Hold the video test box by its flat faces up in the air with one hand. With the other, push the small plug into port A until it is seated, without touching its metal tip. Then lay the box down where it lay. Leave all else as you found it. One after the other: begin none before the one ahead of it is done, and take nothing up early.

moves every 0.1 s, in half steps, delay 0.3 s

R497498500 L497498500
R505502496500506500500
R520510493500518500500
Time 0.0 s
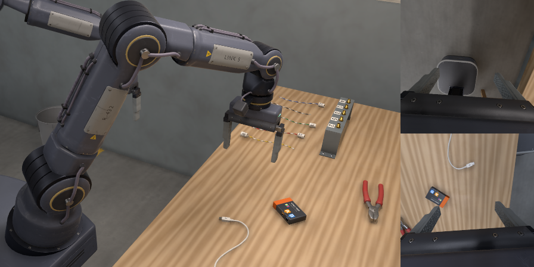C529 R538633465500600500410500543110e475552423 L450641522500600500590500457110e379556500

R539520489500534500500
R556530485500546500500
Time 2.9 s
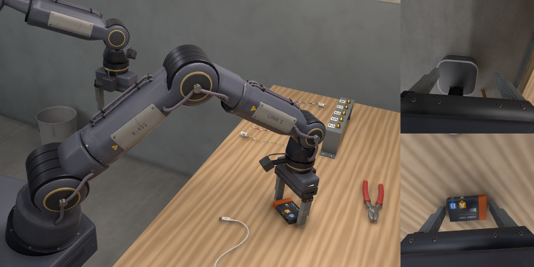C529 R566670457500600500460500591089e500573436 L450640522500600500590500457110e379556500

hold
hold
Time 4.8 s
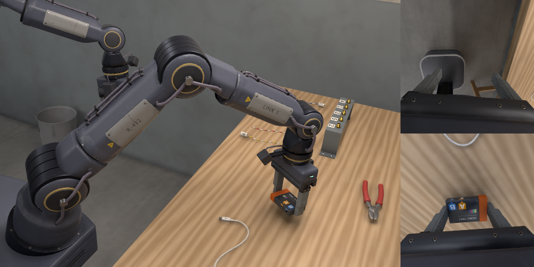C529 R561659454501600500447500585074e492564430 L459641506520596479583472451090e375557504

R430464460500446500500 L549498399460518460500
R430462460498446501500 L547496400462518459491
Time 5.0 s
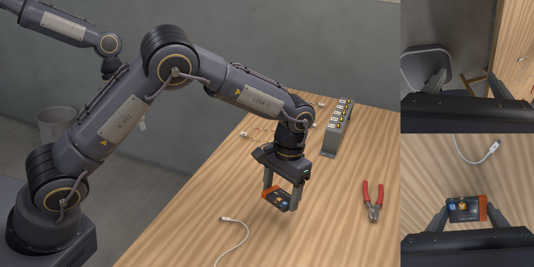C529 R555656451501600500435500576074e489561428 L463642498529590468577458451082e374557506

R433462460500448503500 L543496403463516460500
R432464459501448502500 L543496403463516460492
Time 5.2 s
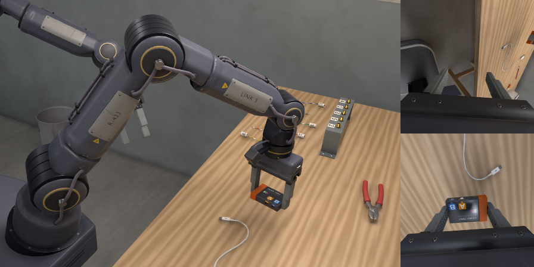C529 R548652447501600500421501562074e482556423 L468642487539580454567441454074e375561512

R429468458500446500500 L544494402462516459500
R430474460498446501500 L541492405462516459492
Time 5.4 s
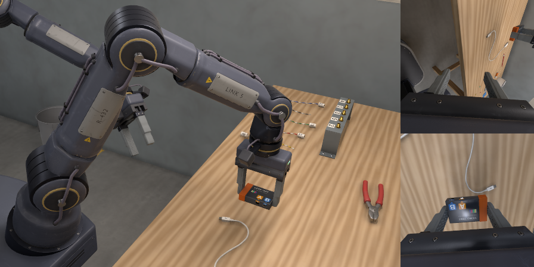C529 R540648442501600500410501543074e475552418 L474642475546566440553426460065e377568519

R432482459498446501500 L541492405460516460500
R433490460500448500500 L539492411463514463497
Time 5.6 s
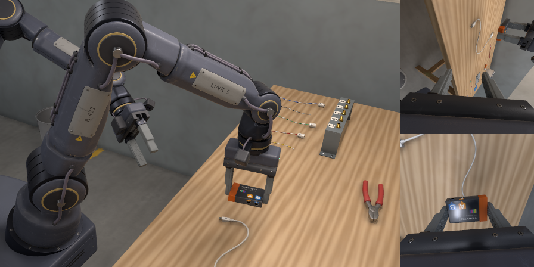C529 R531644437501600501402501520074e463548413 L480641462551546427536412470057e384586530

R432496459500448500500 L530494430470512470500
R433498460500448500500 L518496454482508479500
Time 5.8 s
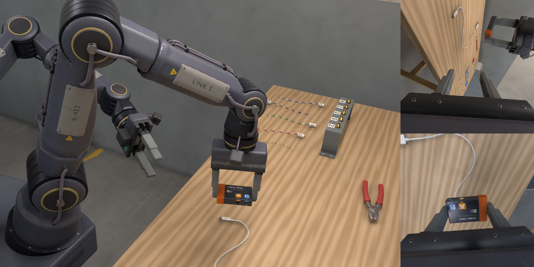C529 R526642434500600500400500504074e459547411 L483641454552531420524405478049e387594533

R430498460500448500500 L508498474489504488500
R434498462500450500500 L500498490
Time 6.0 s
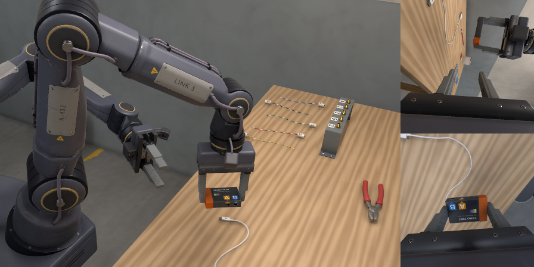C529 R518641429501600500401501483074e452545408 L488640444550513414510401491046e394613535

R448498471498460501500
R468498481498476501500
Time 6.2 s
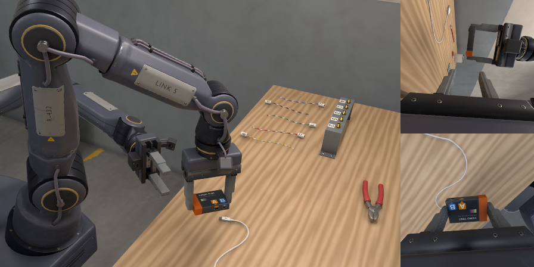C529 R511641425501600500407501464074e444545405 L490640439547502412502400498046e398622533

R484498489500488500500
hold
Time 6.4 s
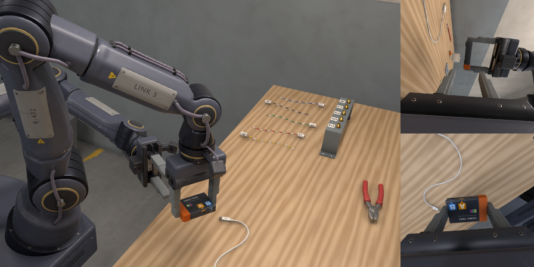C529 R504641421501600501415501447074e437545401 L491640438547500412500400501046e399625532

hold
hold
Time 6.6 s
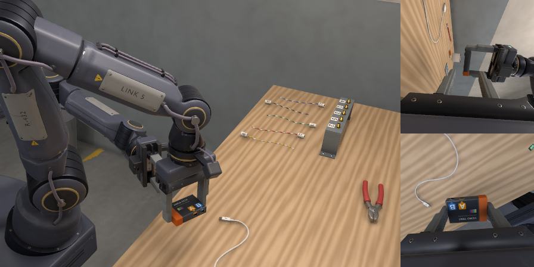C529 R500641418500600500421500438074e433546400 L491640438547500412500400501046e399625532

hold
hold
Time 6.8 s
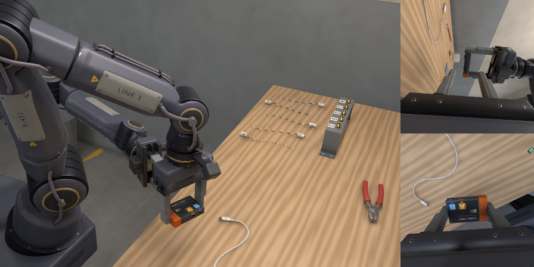C529 R500641418500600500422501437074e432546399 L491640438547500412500400501046e399625532

L495496496
hold
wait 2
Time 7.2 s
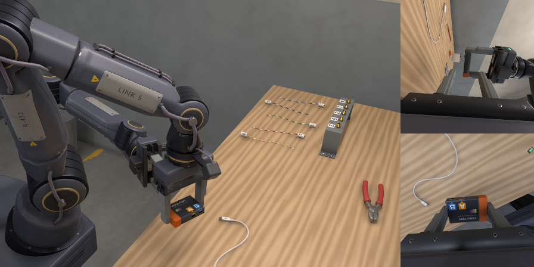C529 R500641418500600500422501437074e432546399 L491640438547500412500400501046e399625532

L506498485502500499496
L516500468502500499488
L527500445
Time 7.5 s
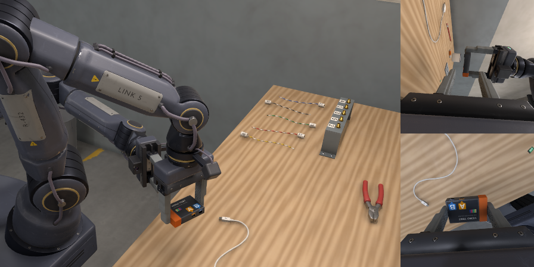C529 R500641418500600500422501437074e432546399 L490639438547500412500400501046e399625533

R497498500 L533500430502500499483
L534498432
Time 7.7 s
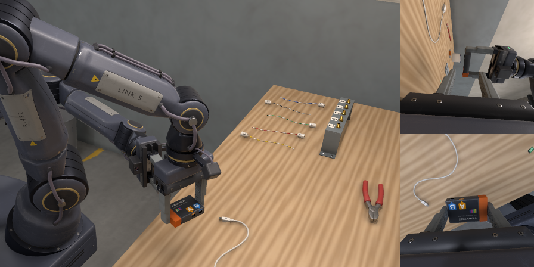C529 R500641418500600500422501437074e432546399 L491639437547500412500400500046e400625532

L527498445
L519498461
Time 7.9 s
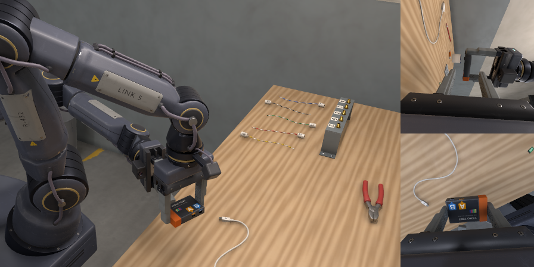C529 R500641418500600500422501437074e432546399 L494640431547500412500400500042e404625528

L512500473
hold
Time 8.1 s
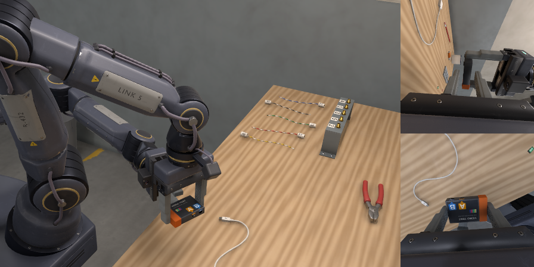C529 R500641418500600500422501437074e432546399 L499640422547501412500400499029e411626520

L499498496
hold
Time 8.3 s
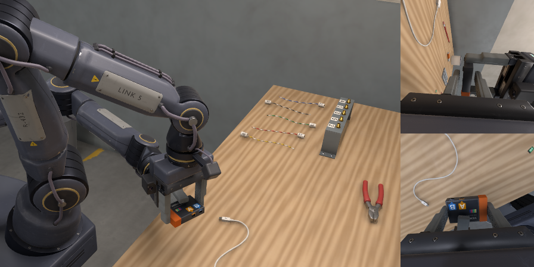C529 R500641418500600500422501437074e432546399 L501640419547501412500400499029e412626518

L497498500499500498471
hold
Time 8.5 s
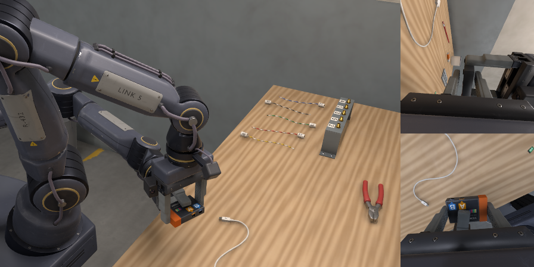C529 R500641418500600500422501437074e432546399 L502640417547501412500400499029e413626517

L497498500500500500500
hold
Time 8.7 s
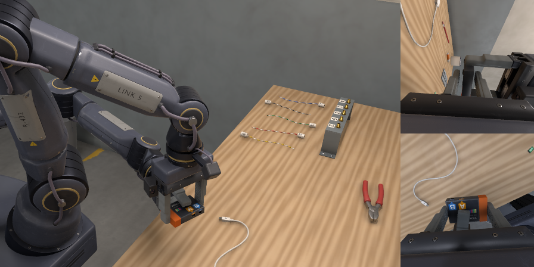C529 R500641418500600500422501437074e432546399 L502640417547500412499400499029e413626517

hold
hold
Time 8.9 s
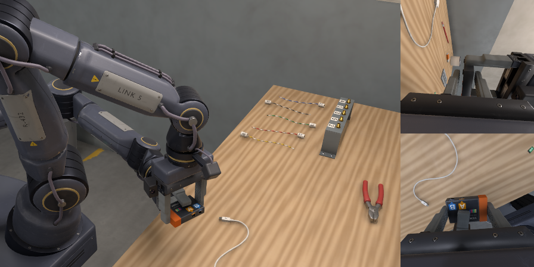C529 R500641418500600500422501437074e432546399 L502640417547500412499400500024e413627517

hold
hold
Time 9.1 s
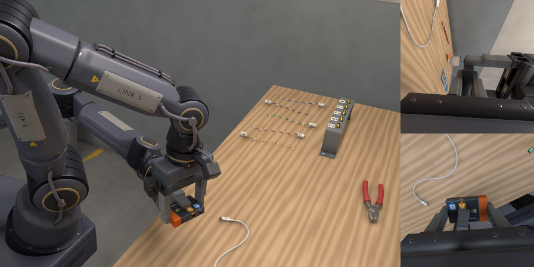C529 R500641418500600500422500437074e432546399 L502640417547500412499400500016e413627517

R497498500500500500521
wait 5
R497488500
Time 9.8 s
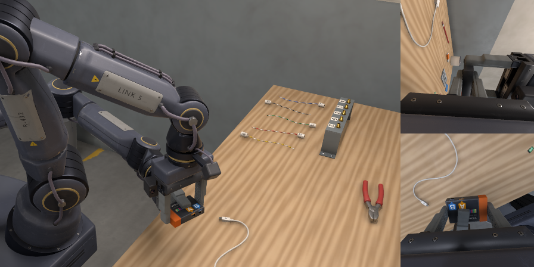C529 R500641418500600500422500437079e432546399 L502640417547500412499400500016e413627517

R497470500
R510456503500496500497e494500502
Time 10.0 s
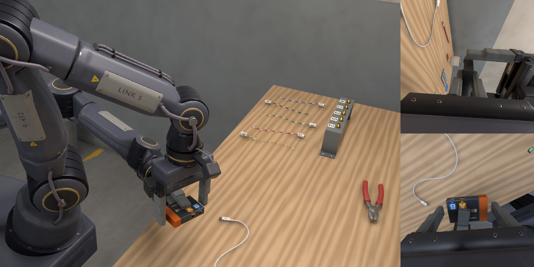C529 R500641418500600500422500437095e432546399 L502640417547500412499400499016e413627517

R527448510500488500500
R550460520500480500500
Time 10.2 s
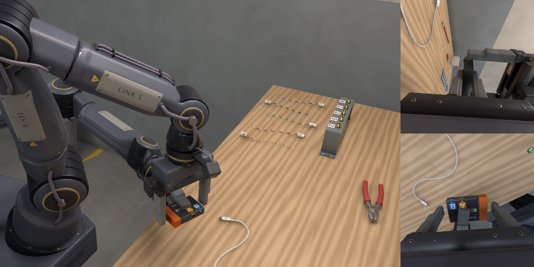C529 R500640418500600500422500437095e432546399 L502640417547500412499400499016e413627517

R574478529500472500494
R579502539500464500482
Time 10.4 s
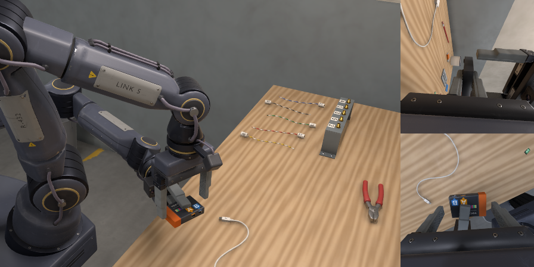C529 R501635418501600500423501436095e431546399 L502640417547500412499400499016e413627517

R565520551500460500500
R547534563499460498482
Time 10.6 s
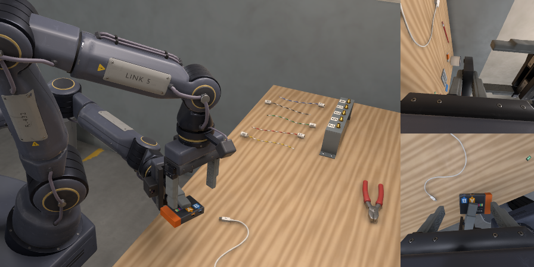C529 R506631421501600500428501430092e435546400 L502640417547500412499400499016e413627517

R531550572500458497500
R523558575502456499479
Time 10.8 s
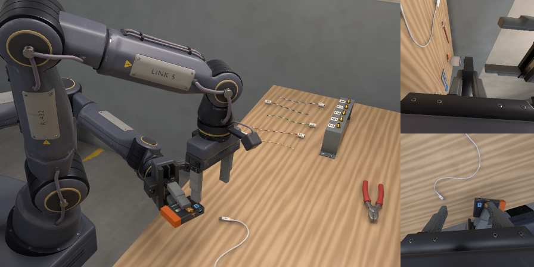C529 R515631425500600500438500421074e445546403 L502640417547500412499400499016e413627517

R521564574500458500500
R516570558500468500491
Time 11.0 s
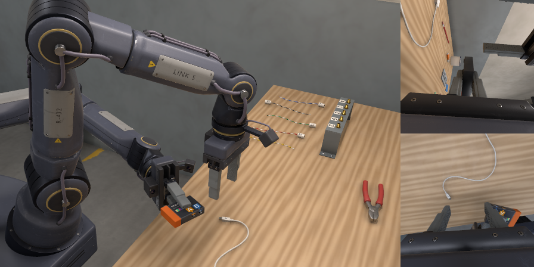C529 R521634432500600500451499413060e453546407 L502640417547500412499400499016e413627517

R507580537502480499500
R501572514
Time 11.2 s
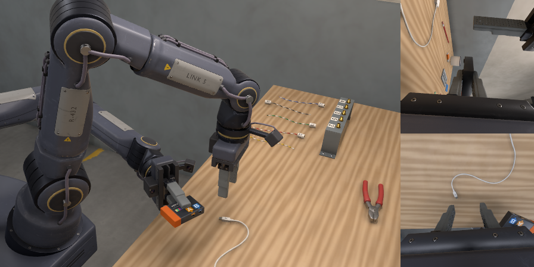C529 R524641440500600500466500406042e460547411 L502640417547500412499400499016e413627517

R498556501502498499500
R498534497
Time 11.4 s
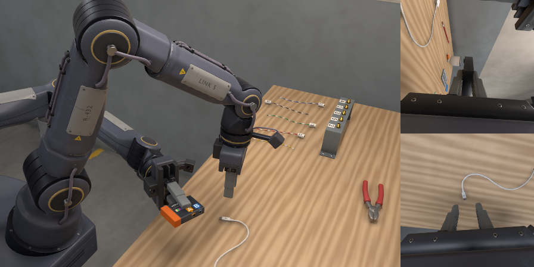C529 R526649447499600499479499402033e468549416 L502640417547500412499400499016e413627517

hold
R497500500
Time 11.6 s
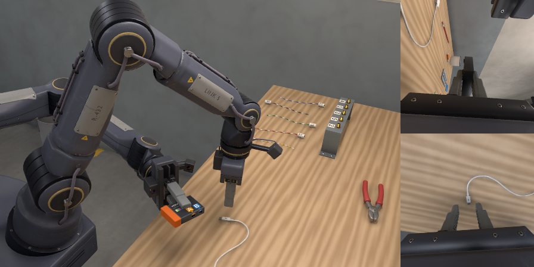C529 R527659449499600500483500402033e474552420 L502640417547500412499400499016e413627517

hold
hold
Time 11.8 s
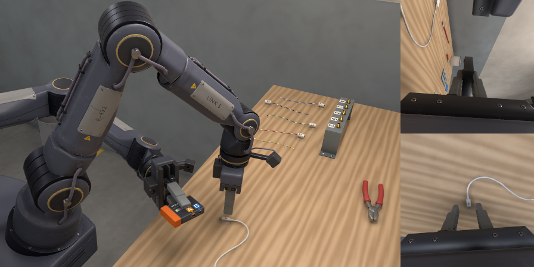C529 R527662449499600500483500401033e475552421 L502640417547500412499400499016e413627517

R496510498499498498495
R495522496499498498490
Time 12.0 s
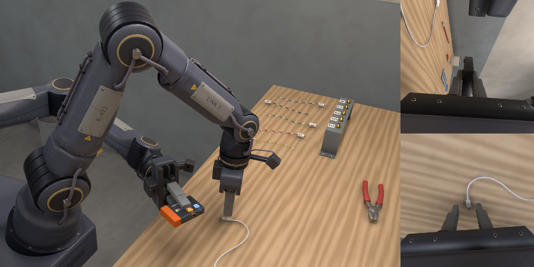C529 R527662449500600500483500401033e475552421 L502640417547500412499400499016e413627517

R496530495500498500500
R498532497500498500489
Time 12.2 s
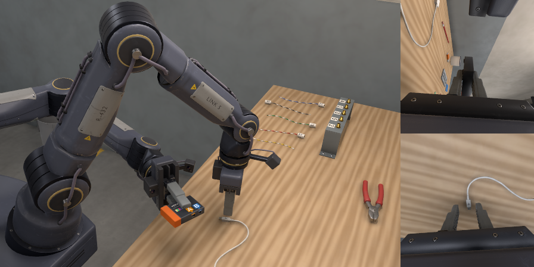C529 R527663449500600500483500401033e475552421 L502640417547500412499400499016e413627517

R496524498
R496514498
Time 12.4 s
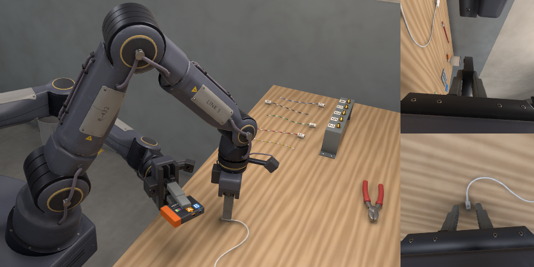C529 R527666449500600500484500401033e476553422 L502640417547500412499400499016e413627517

hold
R497500500
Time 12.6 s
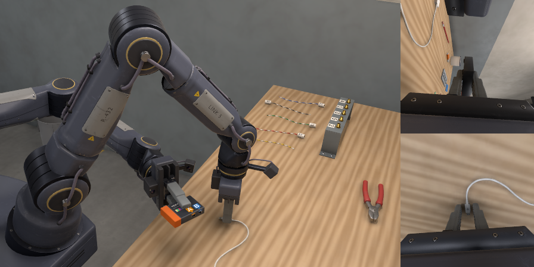C529 R526670448500600500485499401022e478554423 L502640417547500412499400499016e413627517

hold
hold
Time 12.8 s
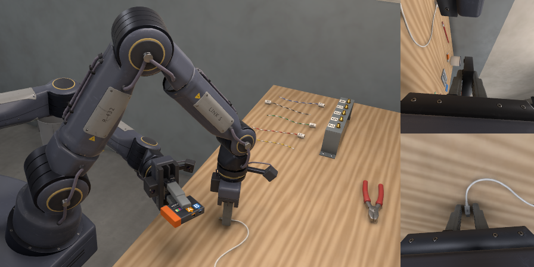C529 R526671448500600500485500401022e479554424 L502640417547500412499400499016e413627517

R500498500500500500478
hold
R497498500
hold
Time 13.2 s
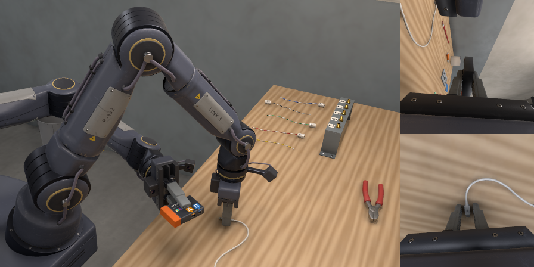C529 R526671448500600500485500401022e479554424 L502640417547500412499400499016e413627517

hold
hold
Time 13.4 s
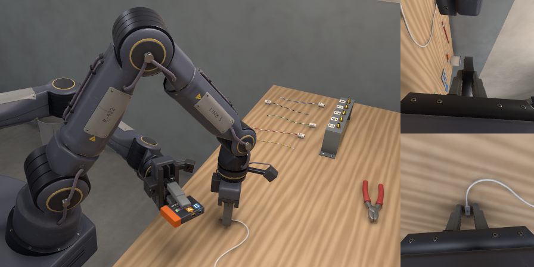C529 R527671448500600500485500401017e479555424 L502640417547500412499400499016e413627517

R499494498
R499480498
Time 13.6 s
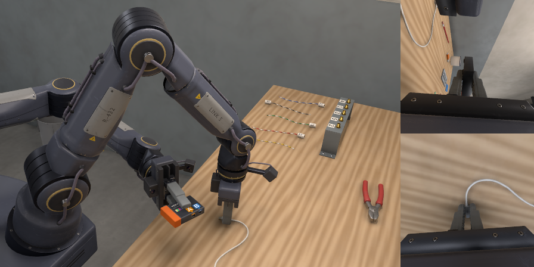C529 R526671448500600500485499401010e479554424 L502640417547500412499400499016e413627517

R498462497
R494444485502506499500
R489432466502516499500
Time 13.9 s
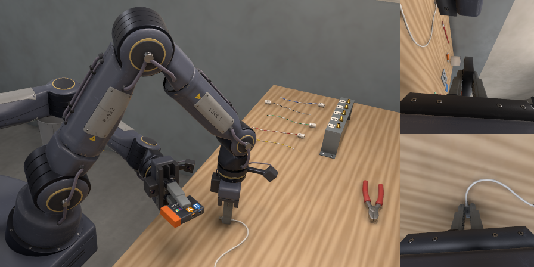C529 R527670448500600499485499401010e478554423 L502640417547500412499400499016e413627517

R482440439500528500500
R477454420500536500500
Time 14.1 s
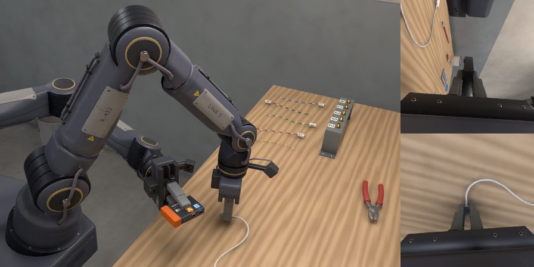C529 R527667448500600500485500401010e477553422 L502640417547500412499400499016e413627517

R475458409500540500500
R473460408500542500500
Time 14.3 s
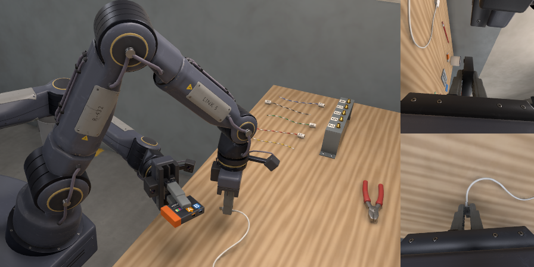C529 R525658443501600500477501403010e468549416 L502640417547500412499400499016e413627517

R476460408500542500500
R475460409500542503500
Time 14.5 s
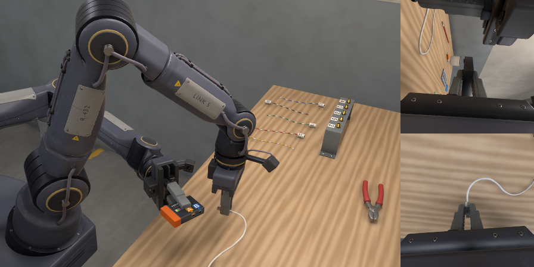C529 R524655436501600500466501406010e464548413 L502640417547500412499400499016e413627517

R474462415500540503500
R474466425500536500500
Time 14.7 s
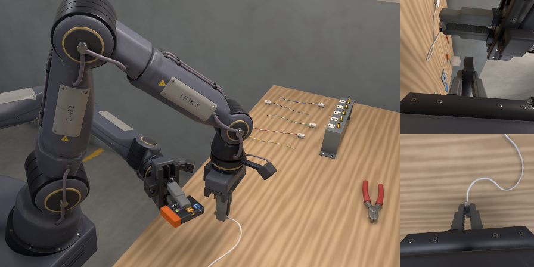C529 R521650426501600501451501413010e458546410 L502640417547500412499400499016e413627517

R469474458499526498500
R466484495500516500500
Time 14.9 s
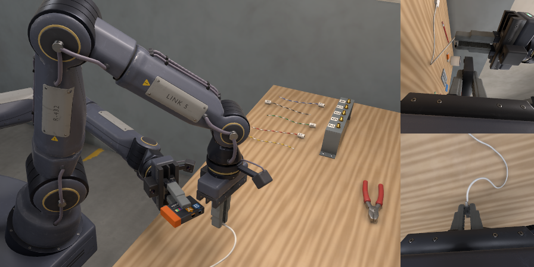C529 R518646416501600501438501422010e452546407 L502640417547500412499400499016e413627517

R471492514
R479498518
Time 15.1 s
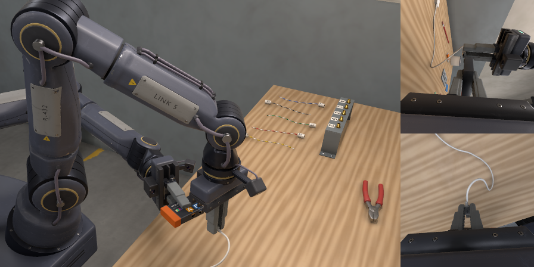C529 R516642407500600501427501431010e447545406 L502640417547500412499400499016e413627517

R487500512
R495498504
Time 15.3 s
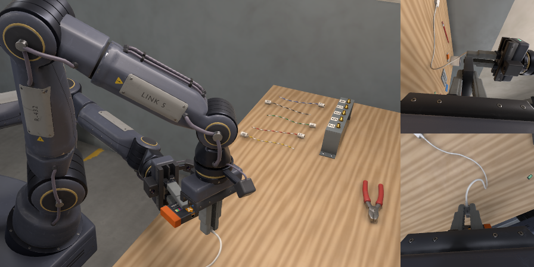C529 R512641407501600501423501436010e442545405 L502640417547500412499400499016e413627517

hold
hold
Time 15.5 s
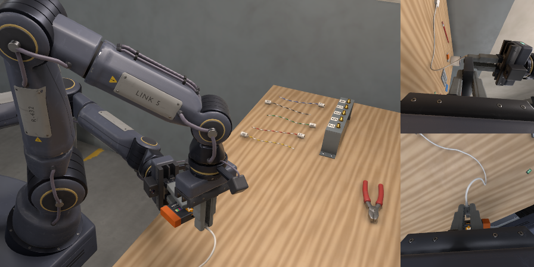C529 R510640409500600501423501437010e440545404 L502640417547500412499400499016e413627517

R497500502
hold
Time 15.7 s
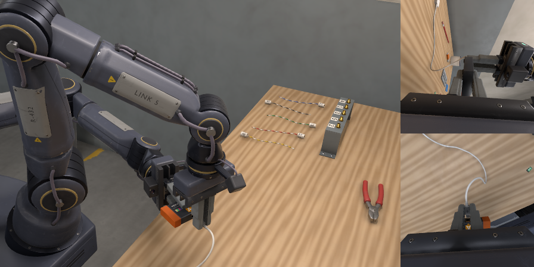C529 R509640409500600501423501437010e440545404 L502640417547500412499400499016e413627517

R495498504
R495498504
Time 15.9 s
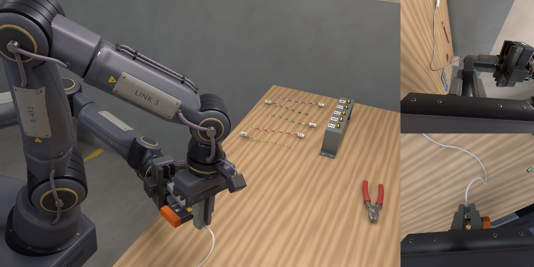C529 R509640409500600501423501437010e440545404 L502640417547500412499400499016e413627517

hold
hold
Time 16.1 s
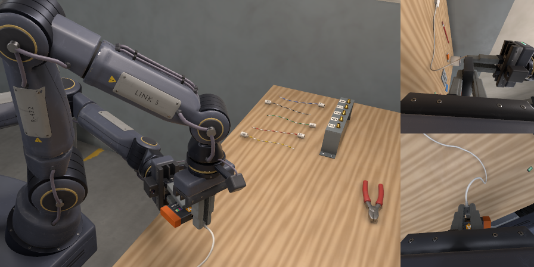C529 R509641409500600501423501437010e440545404 L502640417547500412499400499016e413627517

R496498501
R494498502
